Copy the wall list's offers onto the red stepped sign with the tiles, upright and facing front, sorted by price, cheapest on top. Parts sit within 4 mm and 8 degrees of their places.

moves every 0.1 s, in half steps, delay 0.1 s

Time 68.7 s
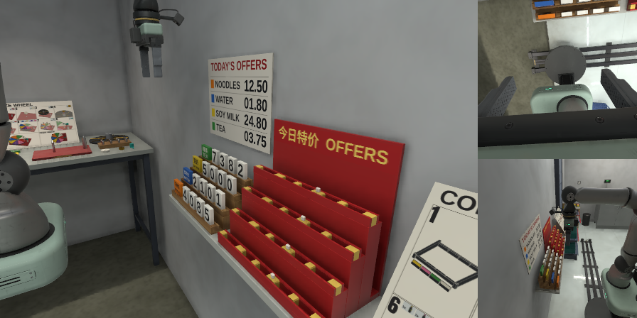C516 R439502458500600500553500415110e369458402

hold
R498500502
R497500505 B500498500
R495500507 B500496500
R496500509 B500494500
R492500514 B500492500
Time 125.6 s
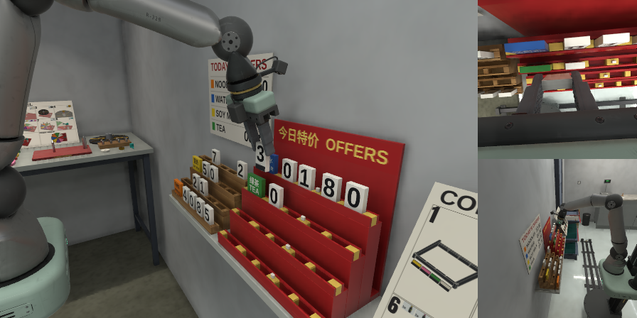C516 R516540396528594518553500416035e411463383

R554542439
R534560465
R516560485
R503550495
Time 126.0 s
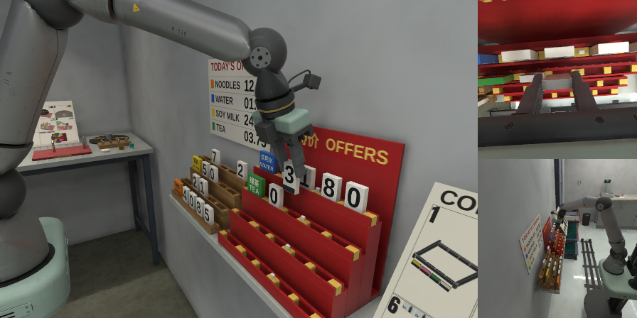C516 R528551383529594518554500416035e425470381

R500532498
hold
hold
hold
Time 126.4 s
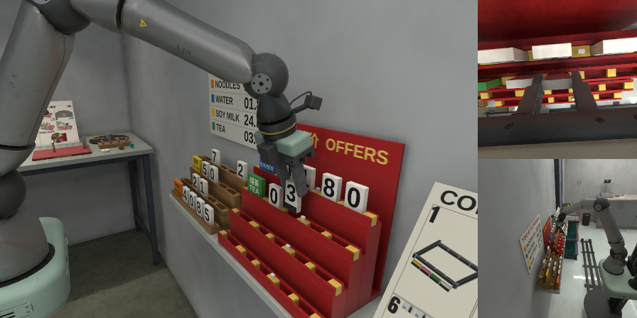C516 R528556383529594518553500415035e427470381

R498508502
R498516502
R500524500
R500528500
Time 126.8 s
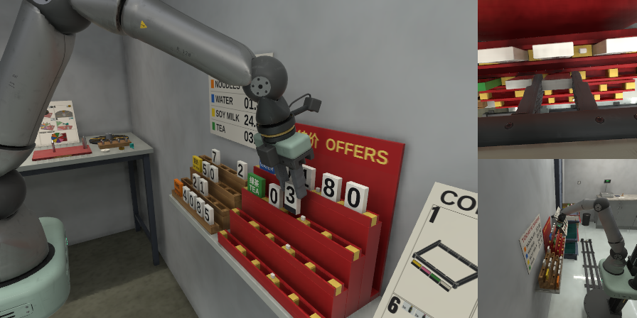C516 R528559383529594518554500416035e427471381

R500524500
R500516500
R500508500
hold
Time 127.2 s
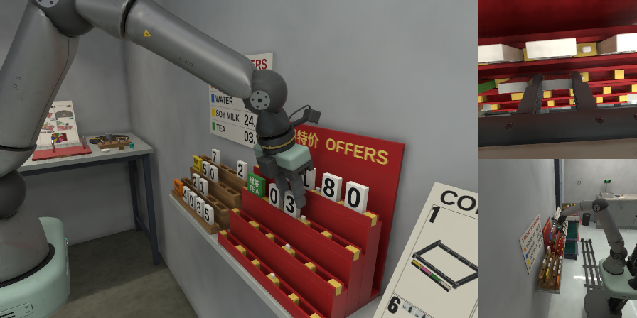C516 R528563383529594518553500415035e429471381

hold
R500502500500500500510
R500502500500500500509
hold
hold
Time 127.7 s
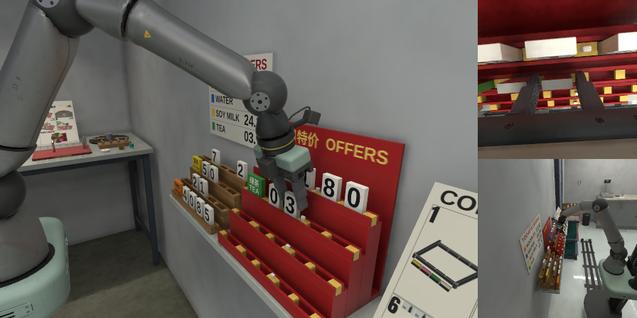C516 R528563383529594518553500415044e429471381

R500486500
R500460500
R499432504
R496412511
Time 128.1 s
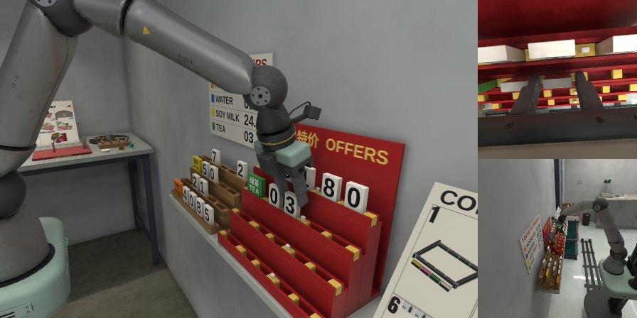C516 R528557383529594518553500415044e426470381

R483416531
R468438561
R460462584
R456482591
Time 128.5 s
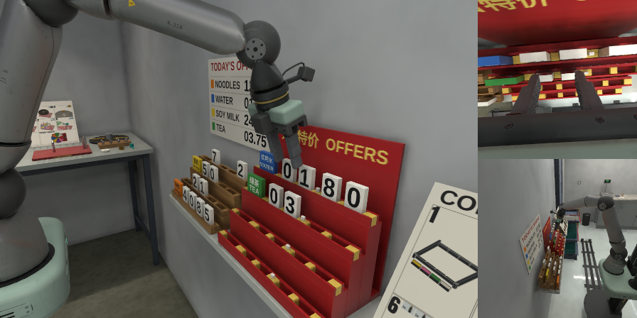C516 R523541393529594518553500415044e417466384

R452494594
R452498596
R452500594
R452500594
